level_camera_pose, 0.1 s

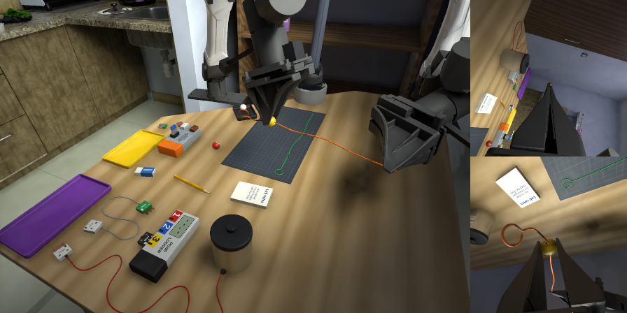R 51 262 464, 24 90 -35, 65 12 75, 19. L 202 250 294, -88 17 -44, -14 -98 -11, 0. Camera 411, -3 60 80, 100 4 0
R513566366524590465565512575019 L551563324412517456486402489000

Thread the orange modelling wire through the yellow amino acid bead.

R513566366524590465565512575018
